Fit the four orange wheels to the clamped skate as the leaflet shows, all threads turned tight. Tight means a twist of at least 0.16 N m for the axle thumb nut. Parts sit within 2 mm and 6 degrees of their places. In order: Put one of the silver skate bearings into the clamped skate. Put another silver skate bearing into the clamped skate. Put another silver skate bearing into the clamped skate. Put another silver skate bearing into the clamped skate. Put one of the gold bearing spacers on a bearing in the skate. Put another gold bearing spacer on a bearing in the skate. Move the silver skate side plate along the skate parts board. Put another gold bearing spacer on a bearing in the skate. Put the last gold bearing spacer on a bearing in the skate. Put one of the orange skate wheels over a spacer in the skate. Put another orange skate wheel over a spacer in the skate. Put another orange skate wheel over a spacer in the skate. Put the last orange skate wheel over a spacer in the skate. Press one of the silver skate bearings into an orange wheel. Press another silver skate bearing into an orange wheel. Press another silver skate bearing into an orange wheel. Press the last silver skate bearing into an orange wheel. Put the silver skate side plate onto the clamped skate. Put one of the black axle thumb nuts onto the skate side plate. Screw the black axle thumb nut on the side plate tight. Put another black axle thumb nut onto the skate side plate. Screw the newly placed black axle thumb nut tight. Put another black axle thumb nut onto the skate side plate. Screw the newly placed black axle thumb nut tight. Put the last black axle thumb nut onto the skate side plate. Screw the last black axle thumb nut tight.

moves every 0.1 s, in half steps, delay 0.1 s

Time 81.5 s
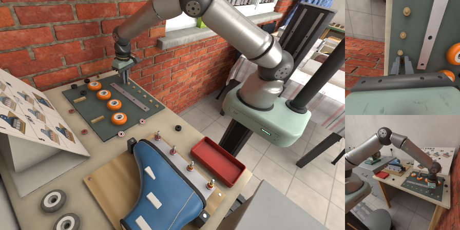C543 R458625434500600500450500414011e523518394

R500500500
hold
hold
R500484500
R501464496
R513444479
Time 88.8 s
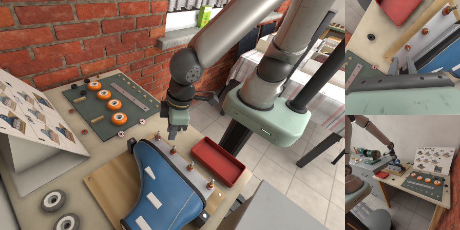C543 R513598332498600499508500400022e578478354

R431476581500512508503
R432482582500510508500
R429486582500512508500e475506514
R429486582500512508500e470508513
R431488581501512507500
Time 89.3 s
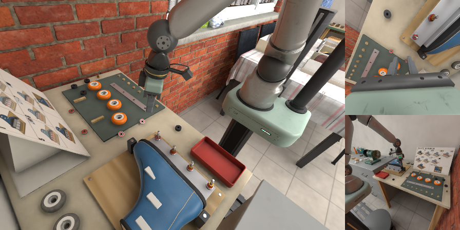C543 R494592354490600500497499400025e572477361

R431492584503512508500
R431492584501512510500
R431492584500512508500
R431494584501510507500
R429496582503510508500
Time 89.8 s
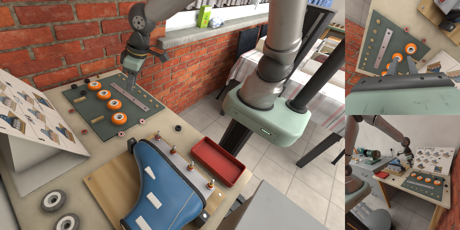C543 R475590377483599502486500401025e561481366

R429496582501512510500
R431496584501512510500
R431498584503512508500
R431500584503512508500
R431500584503512508500
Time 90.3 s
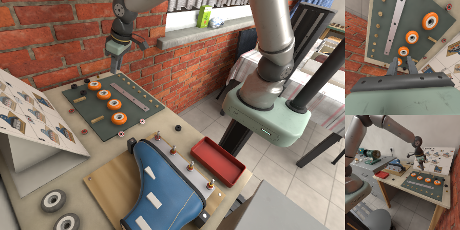C543 R456589400476597506475500403025e548488373

R431500584503512508500
R429502582503510508500
R431506584503510508500
R431506584503512508500
R431508581503512508500
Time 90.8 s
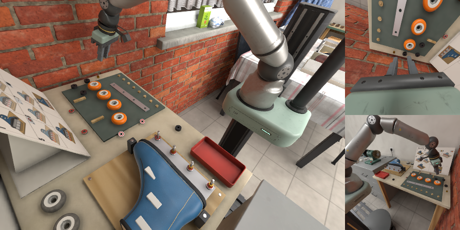C543 R437590423471595511465500406025e534501384

R435512576503510508500
R446516565501508507500
R459518550501506504500
R476520530
R489520514
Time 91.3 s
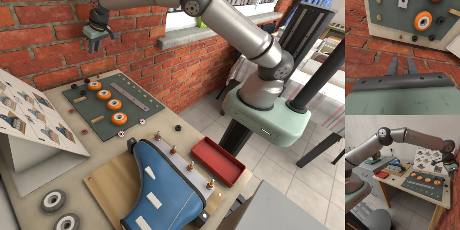C543 R422594441467593516457500410025e523518396

R496512504
hold
hold
R501518499
R499540499e494518492
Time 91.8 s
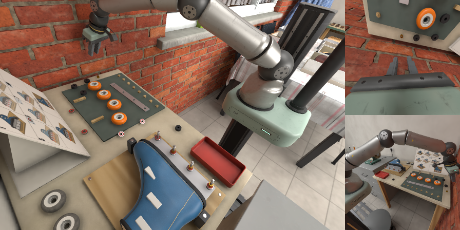C543 R421596442466593516457500410025e522521398

R499566499
R500584500
R500586500
R500578500
R500562500
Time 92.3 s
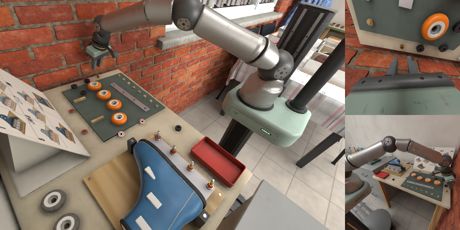C543 R421616441467593516457500410025e519529397

R500550500
R500534500
R500524500
R500510500
R500504500
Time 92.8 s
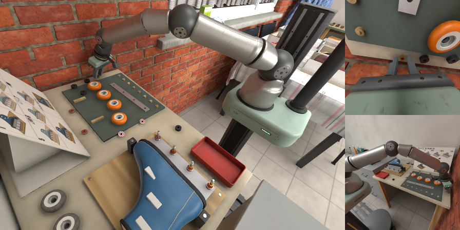C543 R421626442467593516457500410025e517536398

hold
R500500500501500501475
hold
hold
hold
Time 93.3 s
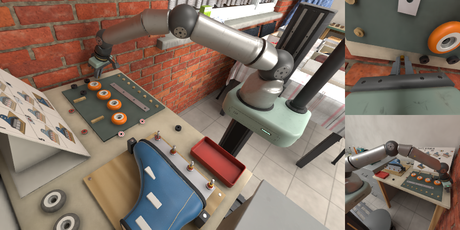C543 R421626441466593516457500410011e517536398

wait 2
R500482500
R503460497500502500500
R517438480499506499500
R531430460499512499500
R548434441500514500500
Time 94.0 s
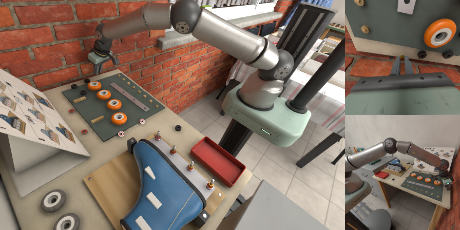C543 R423619440467593517456500410011e519529396

R559448429500516500500
R564460422501518499500e544434411
R565468421501518499500e547446411
R568472418501518499500e551452415
R571476418499518499500e554458418
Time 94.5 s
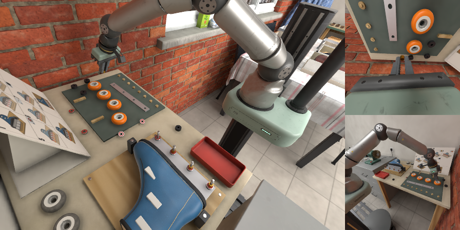C543 R438605421469593522443500418011e530509375

R566480416499516499500
R566484416501516499500
R569486416501518499500
R568486415500518500500
R569488416500518500500
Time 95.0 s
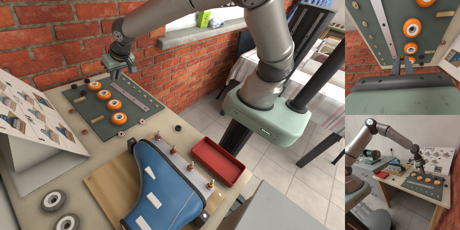C543 R457599398473593526430500429011e546500353

R569490416501516499500
R569494416501516499500
R568496415499518499500
R569496414499518499500
R571498415501518499500
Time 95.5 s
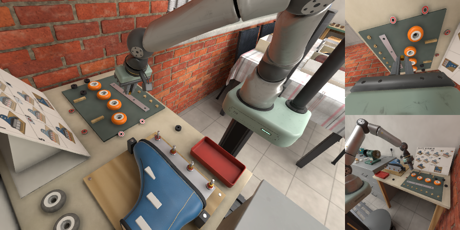C543 R476597375477593530419499441011e564497336

R569500416501516499500e572514445
R569502416500516500500
R568506418500516500500
R564510422500516500500
R554516432499514499500
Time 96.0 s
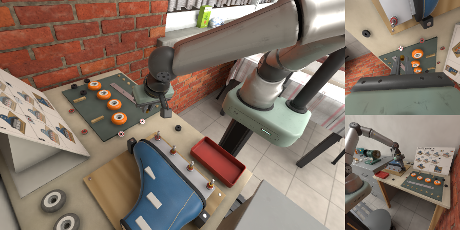C543 R495597352482592534411500454011e585499322

R544518448499508499500
R525522469500504500500
R510522487
R500516497
R500506500
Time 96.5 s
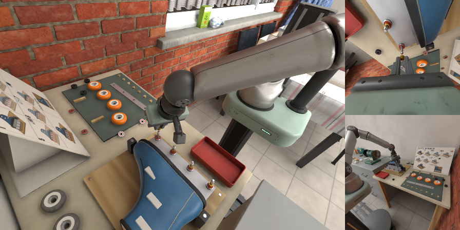C543 R505602340485592535408500461011e593503317

hold
hold
hold
R499504499500494500500
R499508499500488500500
R500508500500482500500
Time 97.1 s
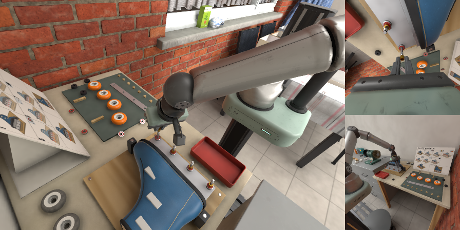C543 R505603340484593534409500460011e593503317

R501504499500480500500
R500502500500480500500
R499502501500480500500
R497502503500480500500
R497502500500480500500
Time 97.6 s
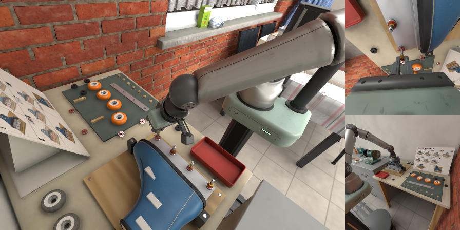C543 R505604340479593531417500444011e593500319

R497504497501480499500
R499506499503482497500
R499508499504486496500
R499508499504488496500
R499510499503488497500
